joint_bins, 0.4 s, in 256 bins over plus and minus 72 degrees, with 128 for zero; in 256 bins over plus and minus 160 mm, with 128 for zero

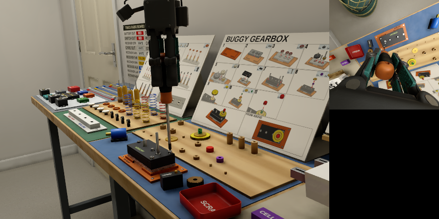R joints 100 42 81 107 -84 -85 123, 715 -124 200, 0 0 -100, 85 53 0, 30. Torso joints 712. Camera 213 -556 291, 73 64 -24, 65 -76 -6

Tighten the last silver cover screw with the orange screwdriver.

126 128 131 128 127 126 53 48 128
